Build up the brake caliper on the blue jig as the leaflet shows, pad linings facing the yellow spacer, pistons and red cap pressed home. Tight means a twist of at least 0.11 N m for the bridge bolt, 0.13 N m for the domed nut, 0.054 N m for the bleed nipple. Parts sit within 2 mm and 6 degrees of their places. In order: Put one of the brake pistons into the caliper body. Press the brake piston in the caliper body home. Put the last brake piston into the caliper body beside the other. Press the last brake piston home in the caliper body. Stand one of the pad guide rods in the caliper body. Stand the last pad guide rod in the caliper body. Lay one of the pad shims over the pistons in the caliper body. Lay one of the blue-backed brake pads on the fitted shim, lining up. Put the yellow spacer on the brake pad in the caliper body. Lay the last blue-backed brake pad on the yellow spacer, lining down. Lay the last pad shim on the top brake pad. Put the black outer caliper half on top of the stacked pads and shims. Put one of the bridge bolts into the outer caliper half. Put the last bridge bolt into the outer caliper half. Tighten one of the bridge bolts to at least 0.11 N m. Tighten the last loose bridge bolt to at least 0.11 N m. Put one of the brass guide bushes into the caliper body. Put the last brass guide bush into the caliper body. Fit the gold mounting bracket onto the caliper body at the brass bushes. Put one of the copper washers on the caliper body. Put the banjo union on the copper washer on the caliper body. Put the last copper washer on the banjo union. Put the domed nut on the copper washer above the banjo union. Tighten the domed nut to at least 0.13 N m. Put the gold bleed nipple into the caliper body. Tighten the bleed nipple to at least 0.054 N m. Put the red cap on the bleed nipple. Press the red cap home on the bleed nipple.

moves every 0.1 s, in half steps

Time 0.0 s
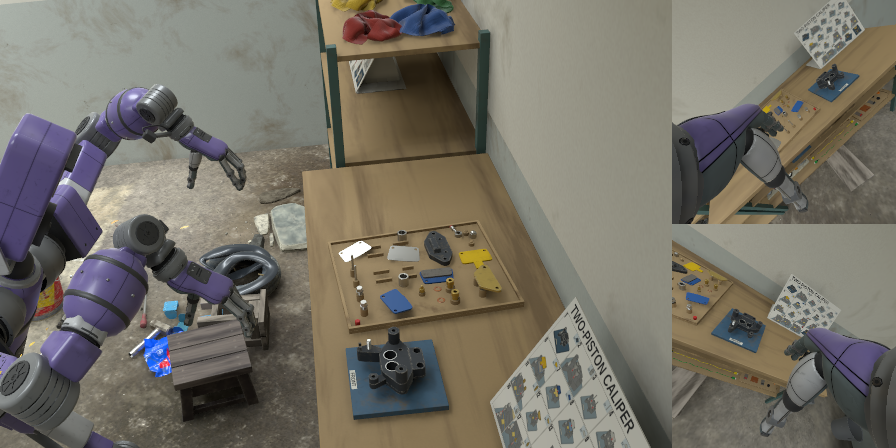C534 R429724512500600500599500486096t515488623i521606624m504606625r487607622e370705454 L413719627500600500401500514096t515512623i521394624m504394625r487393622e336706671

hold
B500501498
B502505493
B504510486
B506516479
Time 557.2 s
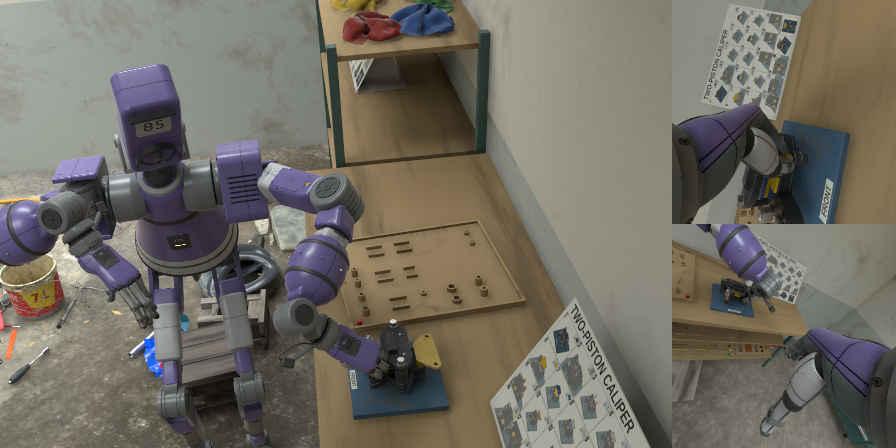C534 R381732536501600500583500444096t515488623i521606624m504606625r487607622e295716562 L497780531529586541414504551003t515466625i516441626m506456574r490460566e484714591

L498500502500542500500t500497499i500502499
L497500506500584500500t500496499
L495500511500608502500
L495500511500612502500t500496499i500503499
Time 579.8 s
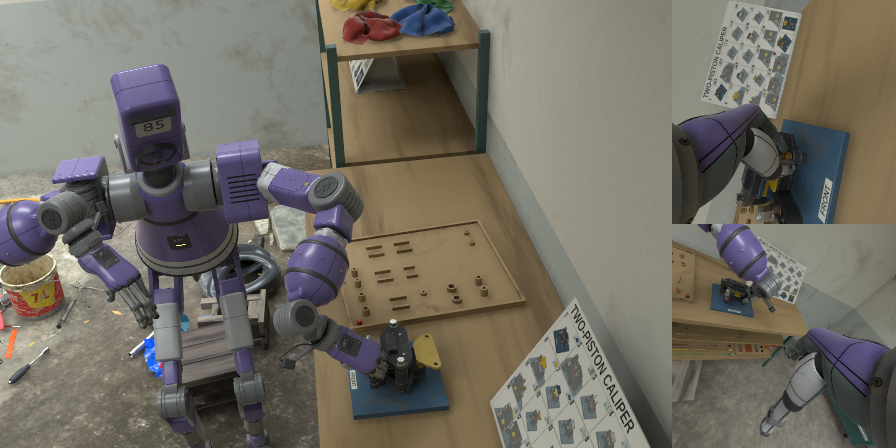C534 R381732536501600500583500444096t515488623i521606624m504606625r487607622e295716562 L497780531528586542413504550004t515467624i516439626m506457573r490460566e483713591

Lt500497499i500503499
L500500500498506500500t501493498i501506498m500500498r500500498
L500500502500542500500t502487495i502511495m500500497r500500497
L496500504502584500500t502484495i502513495r500500497
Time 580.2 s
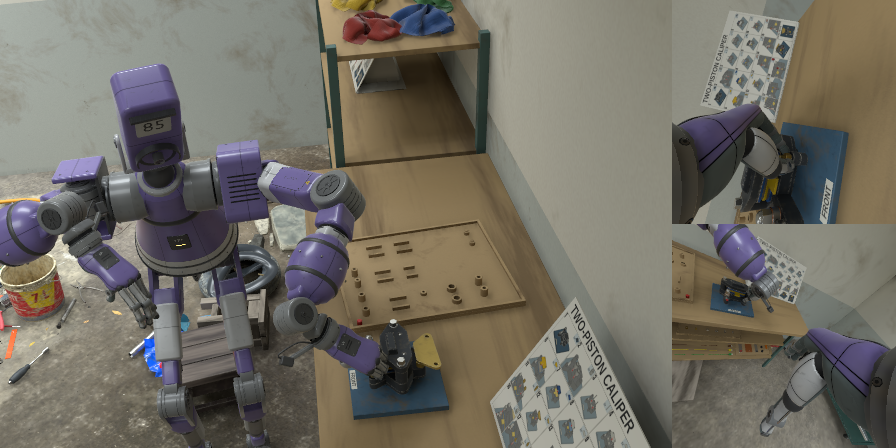C534 R381732536501600500583500444096t515488623i521606624m504606625r487607622e295716562 L497781530533586538420505560001t515466624i516443625m506457573r490460565e486712594

L495500509500608500500m500500497r500500497
L495500511500612500500t502483494m500500497r500500497e575512624
L497500510500612500500t501484494m500500497r500500497e568528633
L501500510500606500500m500500497r500500497e553536627
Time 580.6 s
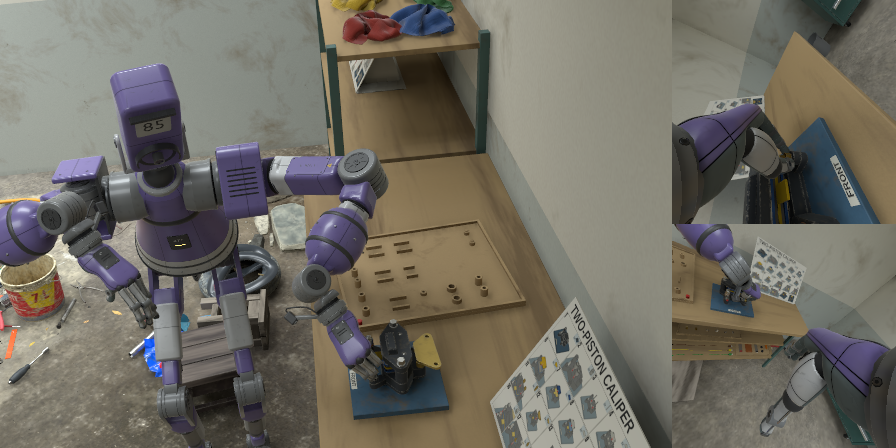C534 R381732536501600500583499444096t515488623i521606624m504606625r487607622e295716562 L497781531551586504485504599000t515465624i516443624m506456569r490460561e500713617

L500500504498568500500
Lt501485495i502513495m500500497r500499497
hold
L502498498m500500497
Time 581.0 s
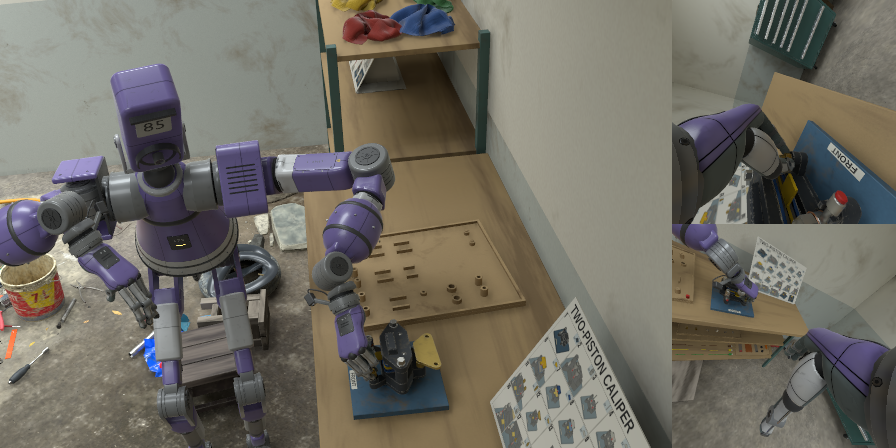C534 R381732536501600500583500444096t515488623i521606624m504606625r487607622e295716562 L496781531550586488515505599000t515465624i516444624m507456566r490459558e503716627

Li502512496m500500497r500499499
Lt500488496i501509497m500500498
L500500498500502500500t500496499i501503499m500500501
L502500498500496500500t500501500i500499500r500501501
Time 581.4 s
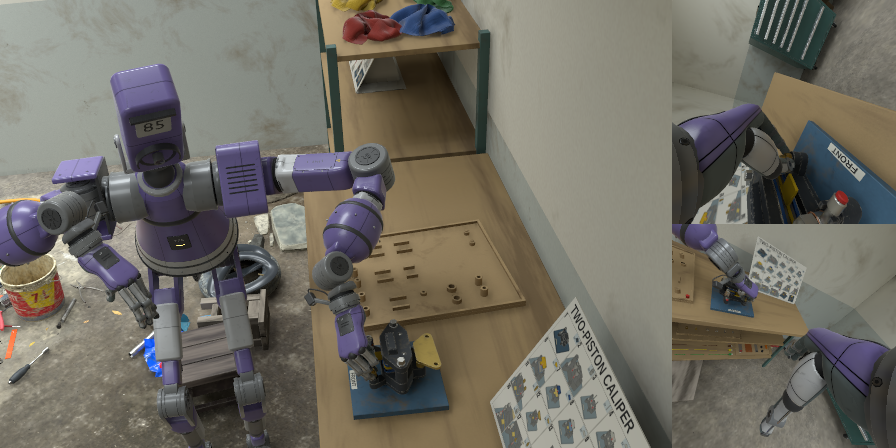C534 R381732536501600500583500444096t515488623i521606624m504606625r487607622e295716562 L496780531550586488515505599001t515466624i516443625m507456564r490458557e503717627

L501500494502454502500t500501500m500500502
L503502490502410500500t500502500i500498500
L501500488500384500500t500502500
L503500490498380498500i499498500e428488367
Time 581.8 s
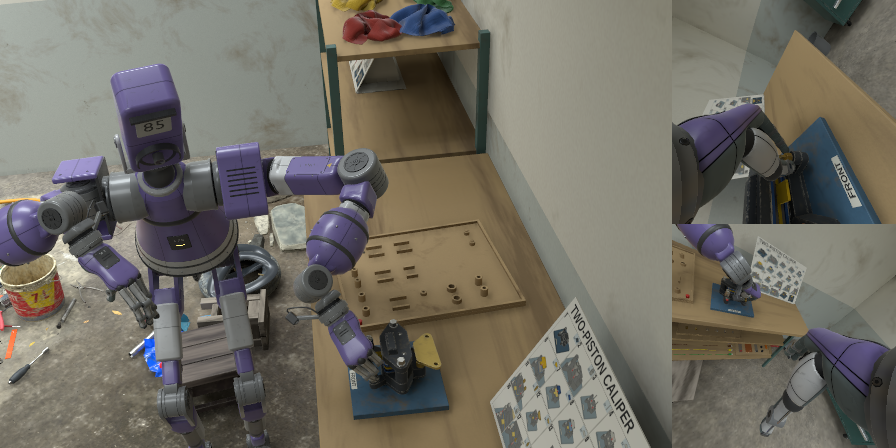C534 R381732536500600500583500444096t515488623i521606624m504606625r487607622e295716562 L497781531548587515464504593005t515469624i516441625m507456566r490459558e496711610

L503498492500386498500i499499500e424502382
L503500494500400498500e428512402
L500500496500436498500
hold
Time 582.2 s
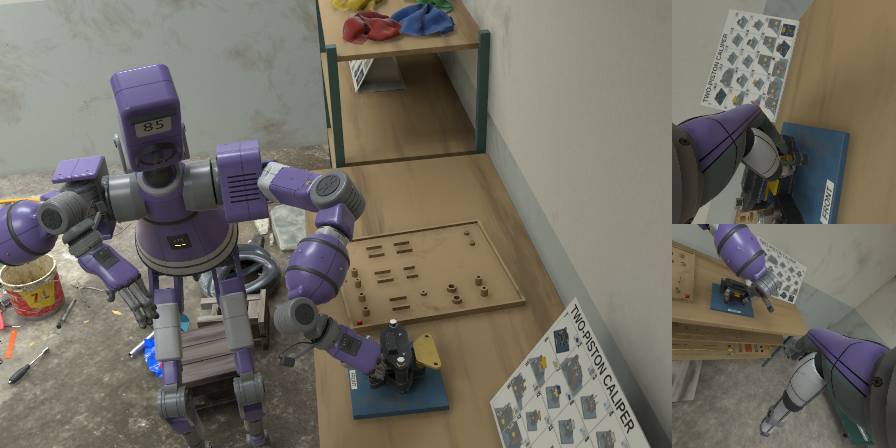C534 R381732536501600500583500444096t515488623i521606624m504606625r487607622e295716562 L497781530529587541414505551006t515469624i516440625m507456566r490459558e484713591

Li500499500m500500502r500500502
L500500500500500500500i500498500m500502504r500501505
Lt500501500i500497501m500502504r500501506
Lm500501504r500500505
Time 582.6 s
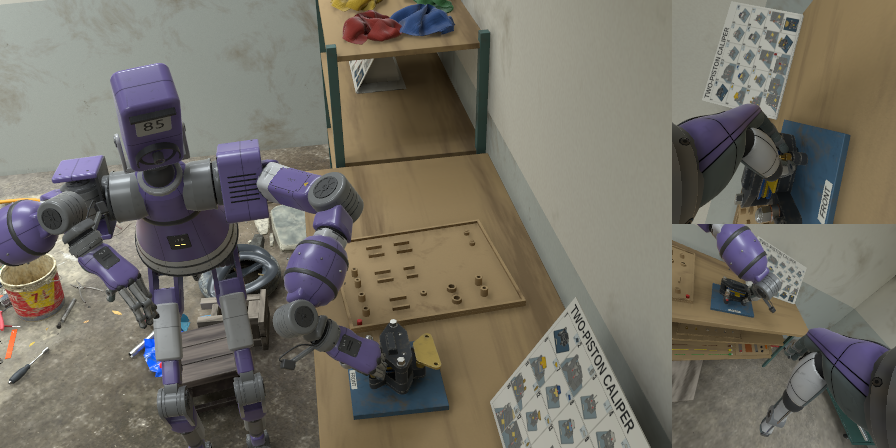C534 R381732536501600500583500444096t515488623i521606624m504606625r487607622e295716562 L497781530529586541413505549006t515469624i516439625m507458569r490460562e483713591

Lt500497500i500501500m499499505r500500504
L500500502500502502500t500495500i500505500
L500500502502504502500
L500500502500502500500t500499500i500501500m500499501
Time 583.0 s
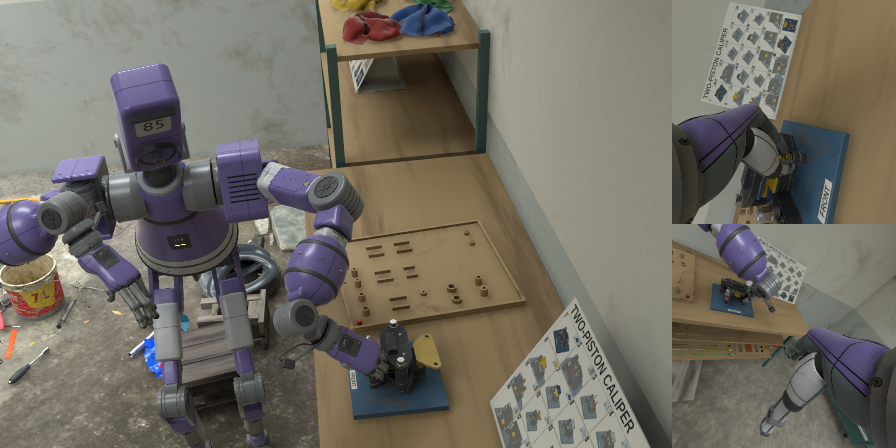C534 R381732536501600500583500444096t515488623i521606624m504606625r487607622e295716562 L497781531528586541414504551003t515467625i516441626m506457574r490460566e483713591

L500500500500506500500t500496498i500503498m500500499r500500499
L500500502500542500500t500492497i501507497m500500497r500500497
L497500506500584500500t500491497i501508497
L495500511500606500500t501488497i501508498m500500497r500500497e575498608
